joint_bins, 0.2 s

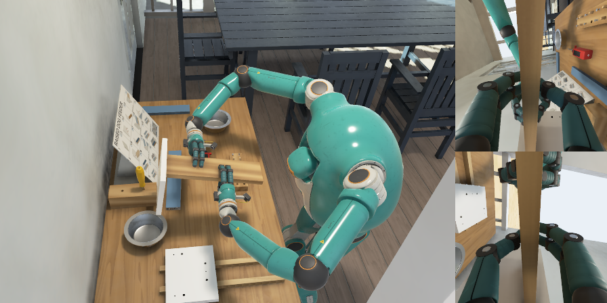R joints 85 57 -87 84 20 48 50, 527 -8 304, 1 100 -1, -22 1 98, 11, tips 0 -16 145, 12 13 146, -12 12 146. L joints 71 65 -74 106 11 36 51, 439 9 286, 0 -100 0, 21 0 -98, 11, tips 0 13 145, 12 -15 146, -12 -14 146. Torso joints 473. Base. Camera 568 958 1283, -11 -72 -68, -99 12 4

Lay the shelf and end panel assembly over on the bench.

119 136 142 145 118 117 90 0 128 128 128 128 128 128 128 128 128 112 126 141 132 115 124 91 0 128 128 128 128 128 128 128 128 128 128 128 128 128
